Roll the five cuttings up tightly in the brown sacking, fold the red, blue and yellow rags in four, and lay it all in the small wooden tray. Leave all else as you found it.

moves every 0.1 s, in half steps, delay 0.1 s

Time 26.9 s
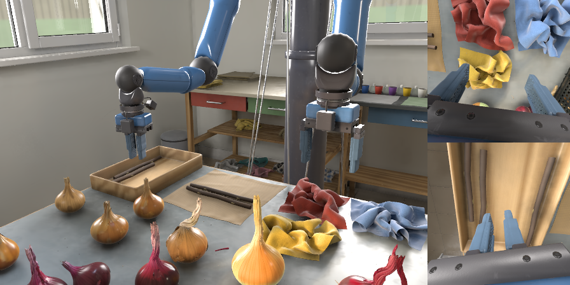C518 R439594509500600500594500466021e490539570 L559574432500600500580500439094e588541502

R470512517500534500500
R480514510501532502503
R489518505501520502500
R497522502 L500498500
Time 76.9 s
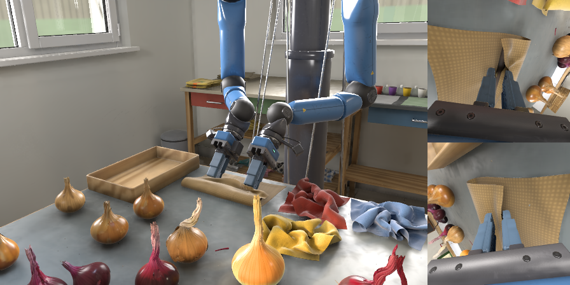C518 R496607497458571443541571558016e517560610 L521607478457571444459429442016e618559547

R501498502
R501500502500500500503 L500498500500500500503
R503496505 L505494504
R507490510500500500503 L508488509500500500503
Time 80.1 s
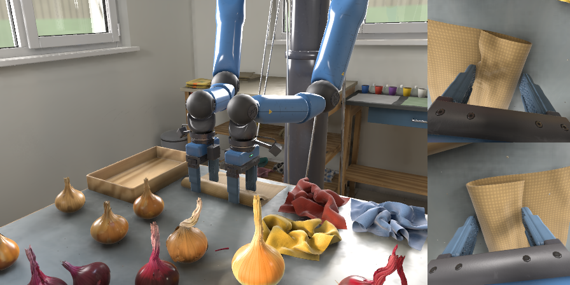C518 R490610489501600500558500581074e508552567 L515610471500600501441500419074e578555520

hold
hold
L500500500
hold
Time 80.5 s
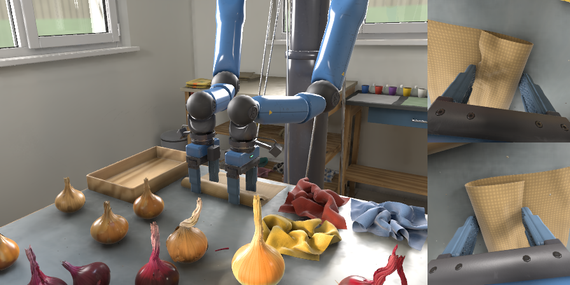C518 R490610489500600500558500581074e508552567 L515610471499600500441500419074e579555520

hold
R500500500
hold
hold
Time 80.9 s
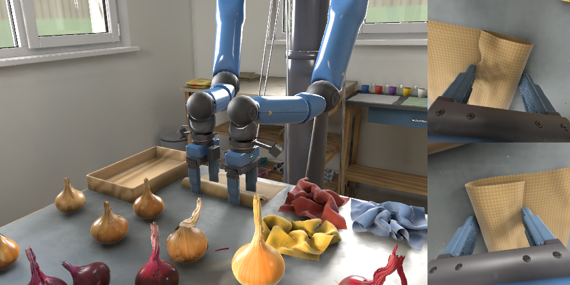C518 R490610489500600500558500581074e508552567 L515610471499600500441500419074e579555520

hold
hold
hold
hold
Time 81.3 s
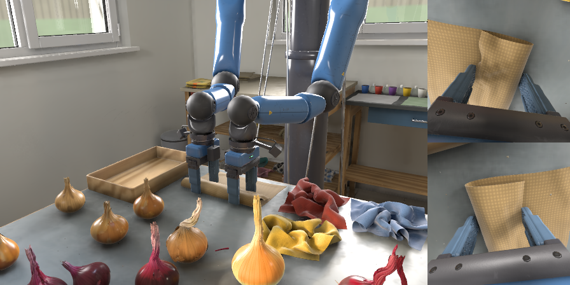C518 R490610489500600500558500581074e508552567 L515610471499600500441500419074e579555520

hold
R500500500500500500497 L500500500499500498497
L499500498499500498496
hold
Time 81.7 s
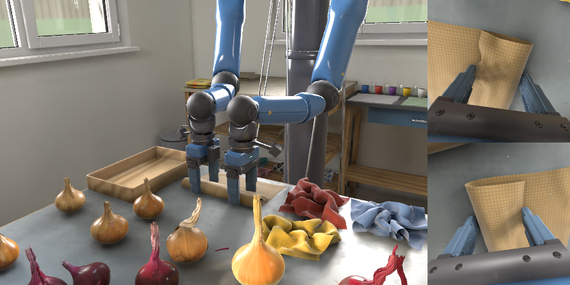C518 R490610489500600500558500581074e508552567 L515610471500600500441500419074e578555520

hold
R500498500500500500497
hold
R500500500500500500497 L500498500500500500497
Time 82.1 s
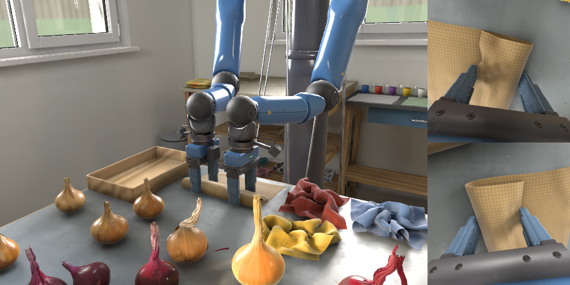C518 R490610489501600500558500581068e508552567 L515610470500600500441500419070e578554520

R499500498
R499500498500500500497 L498500501501500502497
L500500500
L500500500500500500497
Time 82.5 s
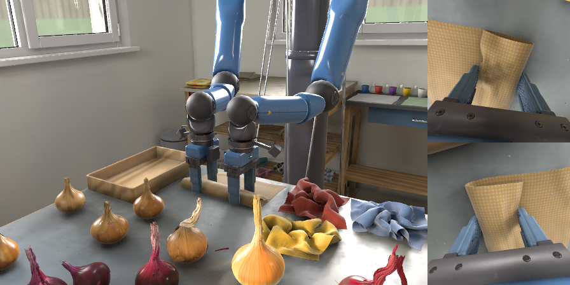C518 R490610489501600500558500581062e508551567 L515610470499600500441500419064e578554520

hold
hold
hold
R500498500500500500497 L500500500500500500497
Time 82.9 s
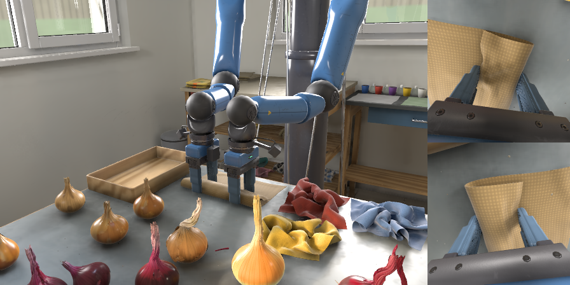C518 R490610489501600500558500581062e508551567 L515610470500600500441500419061e578554520

R499498498500500500496 L499500498500500500508
R496500498500500500508 L498498497500500500497
R496500498 L498498497
R498500497 L498500497
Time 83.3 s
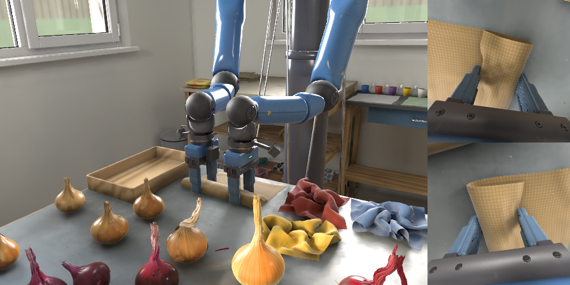C518 R489610489501600500558500581059e508551566 L515610470500600500441500419060e578554519

R498500497500500500497 L497500495500500500508
R498498497
R498498497 L498500497500500500497
R498500497498500501497 L498500497
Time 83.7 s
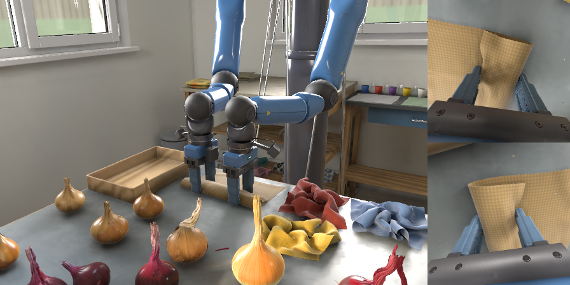C518 R489610488501600500558500581055e508551566 L514610469500600500441500419058e577554519

R498500497 L498498497
R498500497500500500497 L498500497
R498500497 L498500497500498500508
R498500497500500500497 L499500498500500500497
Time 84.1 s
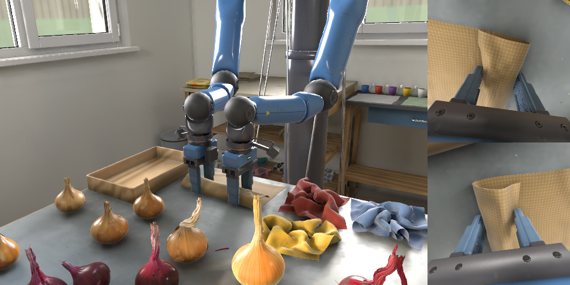C518 R488610487500600500559500581050e508551565 L514610468500600500441500419053e576553518

hold
R500498500500500500497 L498500501500500500497
hold
R500500500500500500497 L500498500500500500497
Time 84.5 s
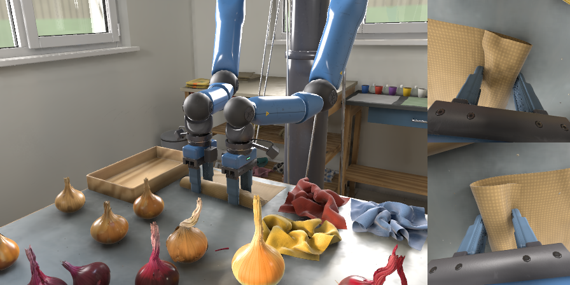C518 R488610487500600500559500581044e507550564 L513610468500600501441500419052e576553518

L500498500500500500497
R500500500500500500497
hold
L500500500500500500508
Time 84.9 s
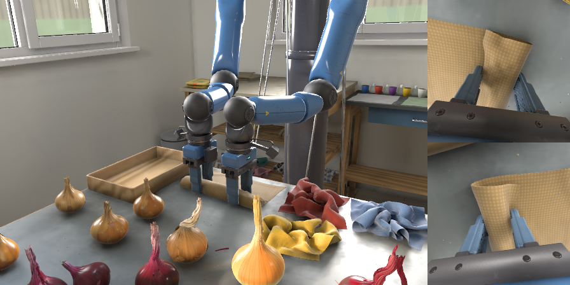C518 R488610487500600500559500581040e507550564 L513610468500600501441500419048e576553518

L500500500500500500497
L500500500500500500497
hold
hold
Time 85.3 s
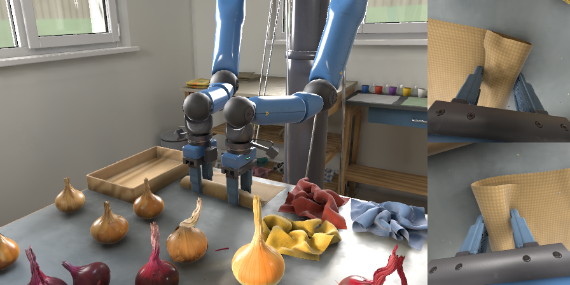C518 R488610487500600500559500581040e507550564 L513610468500600501441500419051e576553518

R500500500500500500496 L500500500500500500496
L500500500500500500496
hold
L500498500500500500496
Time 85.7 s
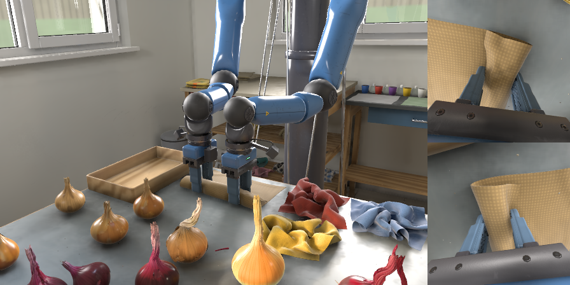C518 R488610487501600500558500581039e507550564 L513610468500600500441500419045e576553518

R500502500500500500505
R500504500498502501505 L501500502500500500496
L500502500
R500498500500500500497 L500500500500500500496
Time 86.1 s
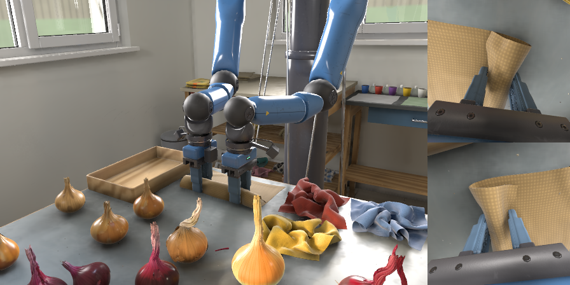C518 R488610487500600499559500581033e507550565 L513610468500600500441500419038e576553518

hold
L500500500500500500497
L500500500
hold
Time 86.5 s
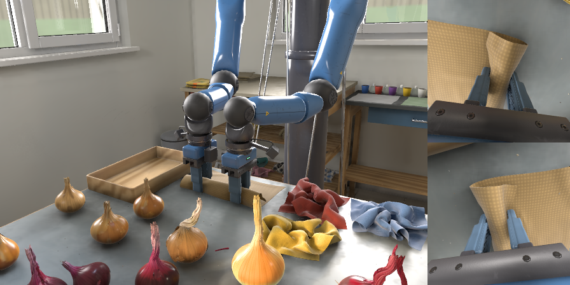C518 R488610487500600500559500581030e507550565 L513610468500600500441500419031e576553518

hold
R500500500500500500503
R500500500500500500497 L500500500500500500497
L500500500500500500496
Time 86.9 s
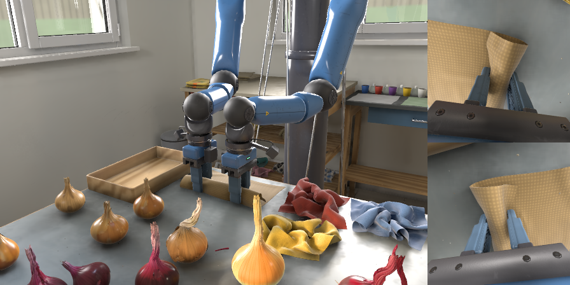C518 R488610487500600500559500581030e507550565 L513610468500600500441500419030e576553518

L500500500500498500508
R501498502500498500497
hold
R500500500
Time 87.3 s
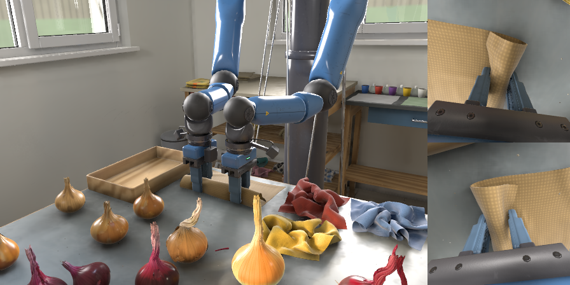C518 R488610487500600500558500581033e507550565 L513610468500600500442500419030e576553518

hold
R500500500500500500497
hold
hold
R501500502493500507508 L500500500490500507500
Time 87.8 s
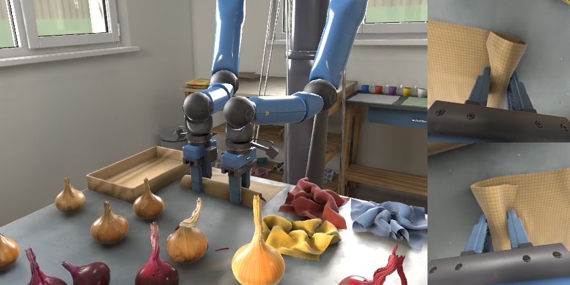C518 R488610487500600499558500581030e507550565 L513610468500600500442500419030e576553518

R501498502483500514500 L500498500482500512500
R501496502479500516497 L501498502479498516508
R501496502479500516500 L501496502479500519500
R501496502479500516500 L501498502478500517500
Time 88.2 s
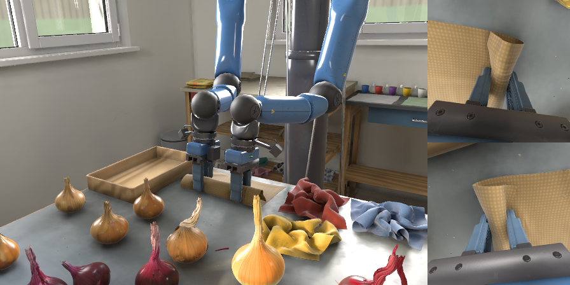C518 R488610487491599487557516580029e510554571 L513610468490599488443484420029e581556523

R501498502479500516508 L501498502479500516500
R500498500479500516500 L501496502479500516500
R501498502479500516500 L500496500479500516500
R501498502478500517500 L501496502479500516500
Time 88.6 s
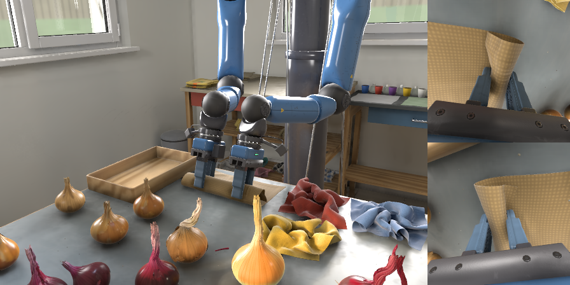C518 R488609487479594472554535576028e513557581 L514609469479593472445465424028e590559530

R501498502478500517500 L501496502480500517500
R501500502479500516500 L501498502480500517500
R501500502479500516500 L501498502479500516500
R502500503480500517500 L501498502479500516500
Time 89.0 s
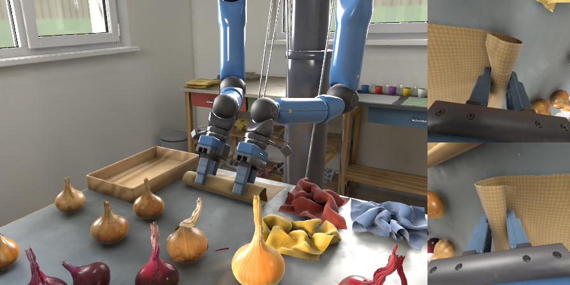C518 R489608488468584457549554569028e516559591 L514608469467584458451447431028e599560537

R502500503479500516500 L501498502479498516500
R501502502479502516500 L501498502479498516500
R501502502479502516500 L501500502480500517500
R502502503479500516500 L503500501480500517500
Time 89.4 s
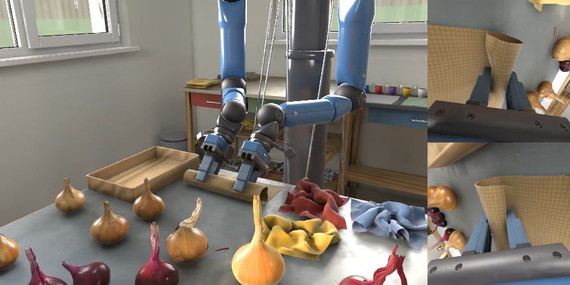C518 R489607488458571444541570558028e517560599 L514607470458572444458431441028e607560542

R502502503481500515500 L503500501479500516500
R502502503482500516500 L501500502479500516500
R500502504480500517500 L501500502480498517500
R500502504479500516500 L504500502480498517500
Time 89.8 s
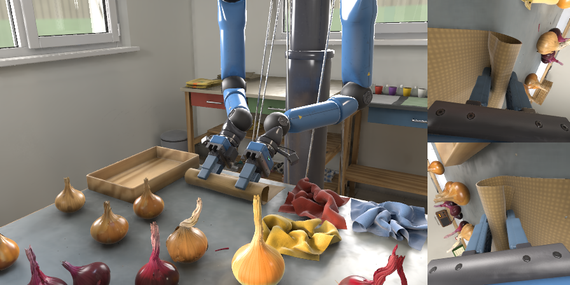C518 R490606489450556434531583546028e517560606 L515606470450556434468417454028e613560545

R502502503483500514500 L504500502481500515500
R501504502489500509500 L501500502488500510500
hold
R500506500500500500508 L499502498
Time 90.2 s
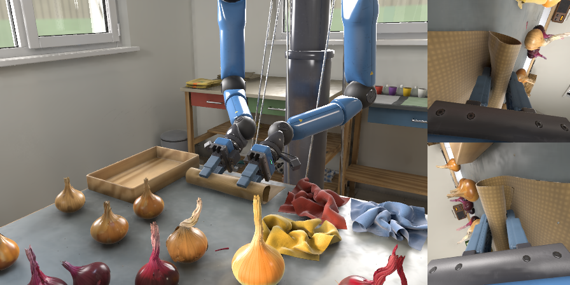C518 R490606489446543428524590536028e517560609 L515606471446543428476410464028e617559546

hold
hold
hold
hold
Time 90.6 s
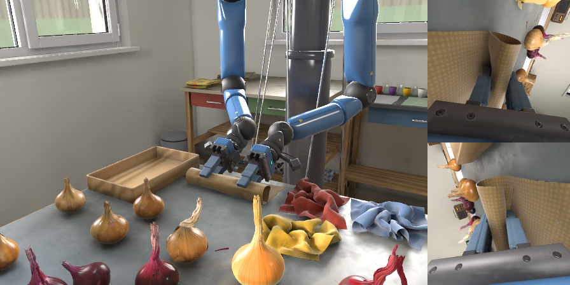C518 R490606489446543428524590536027e517560609 L515606471446543428476410464028e617559546

hold
hold
L498496497503500501510
L497492495503500501518
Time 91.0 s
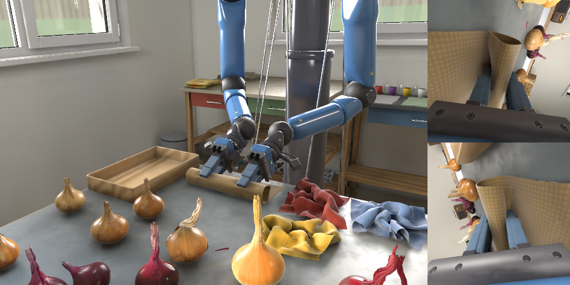C518 R490606489446543428524590536027e517560609 L515606471446544428475410464028e617559546

L496488498500500500500
L498486501
R498506501 L505488508503500501500
L515494519503500498505
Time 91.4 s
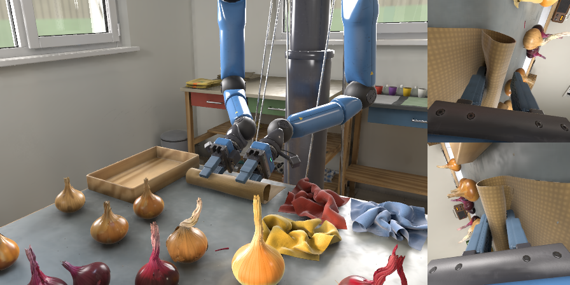C518 R490606489446543427524590536027e517560609 L515604471446544428475410463046e617559546

L525496531505500497500
L532496539505500497500
R498504501502502499497 L527496535505500497500
L518496524507500496500
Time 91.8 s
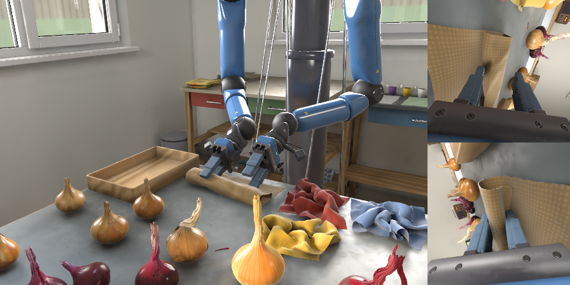C518 R490606489446543428524590536025e517560609 L521603478447548430473412460048e624558548

L509490511514498489500
R497504499503500501496 L504486502523498480503
R497502499502500499508 L499480498529500479500
L497476499531502478505
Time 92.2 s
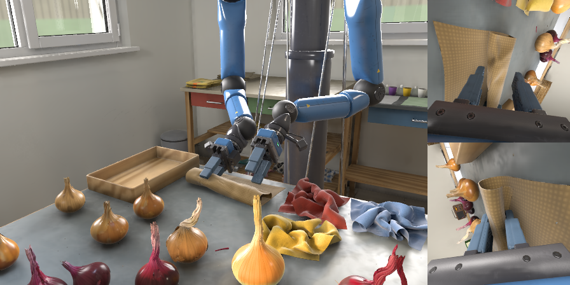C518 R490606489446544428524590537025e517560609 L523600480453562437465422449048e625557548

L497476499530502476500
L497476499528500477500
L499482498529500479500
L498488497529500479500
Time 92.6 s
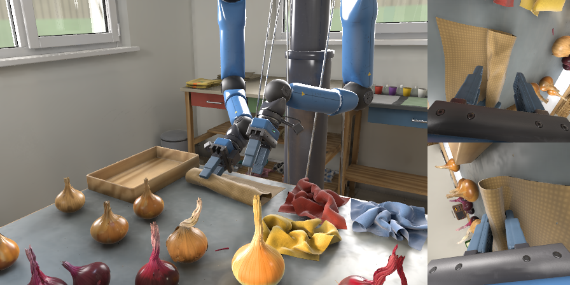C518 R490606489446544428525590537025e517560609 L522595480465582454453442433053e614559545

L498494497526500478500
L497500495526500478500
L496502493526500478500
L493500493525500479500
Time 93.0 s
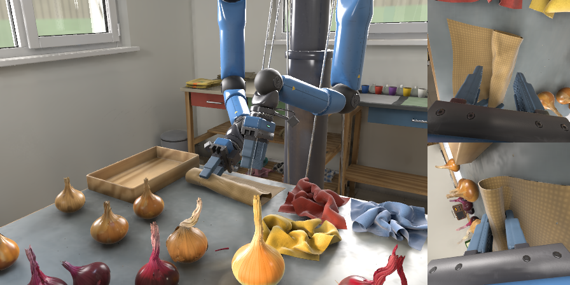C518 R490606489446544428525590537025e517560609 L522594479479594473445466424053e601560538

L492502488526498481500
L490504488526498481500
L490504488525500479500
L489504486525500479500
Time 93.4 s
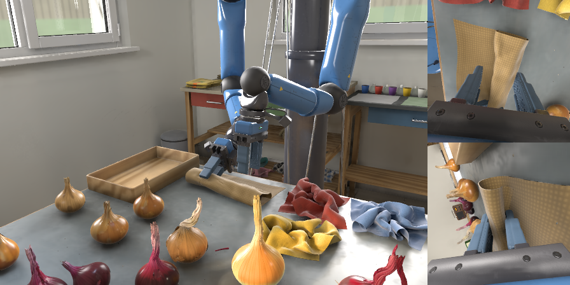C518 R490606489446544428525590537025e517560609 L520594477494599492442490419053e587558528

L487506484526500481500
L489508483524500482500
L493504490514500489500
L498500497505500497500
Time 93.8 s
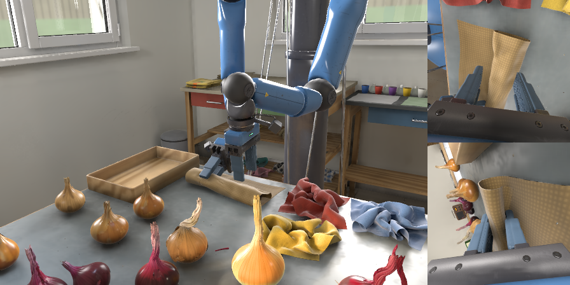C518 R490606489446544428525590537025e517560609 L517596473508599510442513419053e575553517

hold
hold
L495512496497500502510
L492524491493500504519
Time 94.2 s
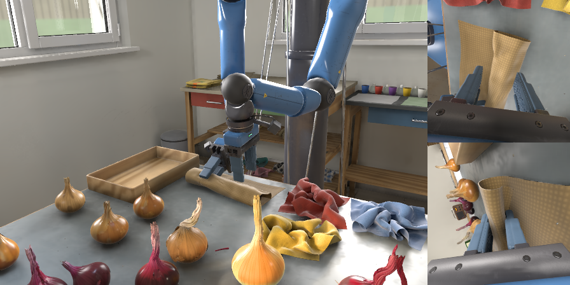C518 R490606489446544428524590537025e517560609 L517596473508599511442514419053e574552516

R500502500 L495528492492500505500
L497528495492500505500
L498530497
L499532498498500504500
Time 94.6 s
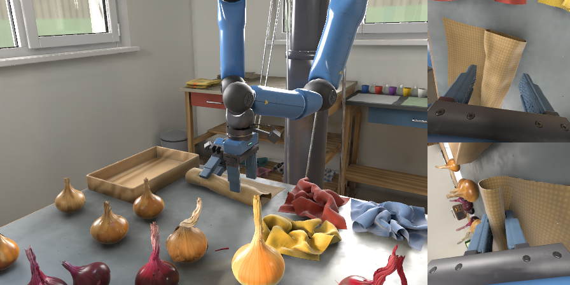C518 R490606489446544428524590537025e517560609 L516602472505600506442507419072e575553518

L500534500
L500532500498500501500
L500520500
hold
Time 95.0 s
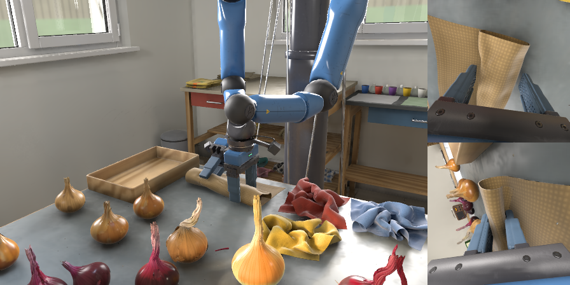C518 R490606489446544428524590537025e517560609 L516609472503600505442506419072e577554518

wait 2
L500500500500500500497
L499500498
L498500497
L498500497
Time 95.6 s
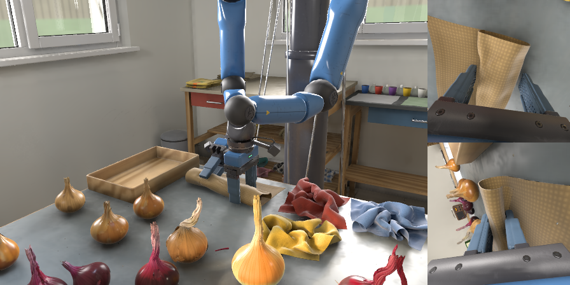C518 R490606489446544428524590537025e517560609 L516610472503600504442505419072e577554519

L498500497502500499497
L498500497
L498500497502500499497
L498500497
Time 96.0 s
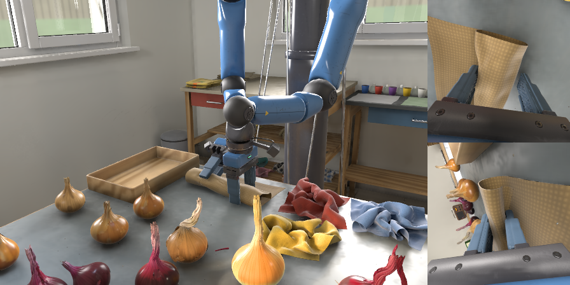C518 R490606489446544428524590537025e517560609 L515610471504600505442507419064e576553518

L496498498502500499497
L496500498
L498500497500500500497
L498500497
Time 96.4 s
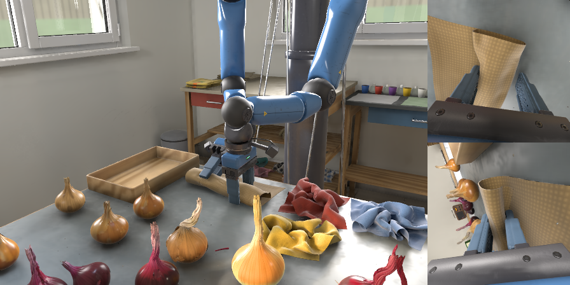C518 R490606489446544428524590537025e517560609 L515610470504600506442508419058e574552516

L498500497502500499497
L498500497
R500502500501500502508 L498500497502500499497
hold
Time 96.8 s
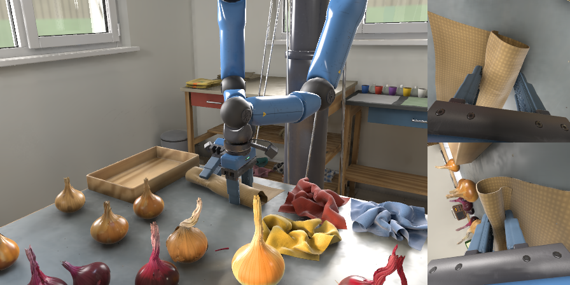C518 R490606489446544428525590537023e517560609 L514610469505600507442509419052e574552516

R500502500500500500500 L500500500500500500497
hold
L500500500500500500497
hold
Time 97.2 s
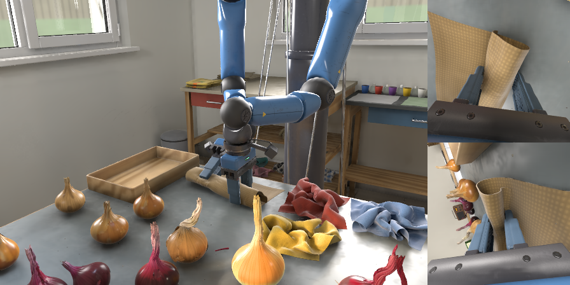C518 R490606489446544428524590536023e517560609 L514610469505600507442509419046e573552515

L500500500500500500497
hold
L498500501500500500497
hold
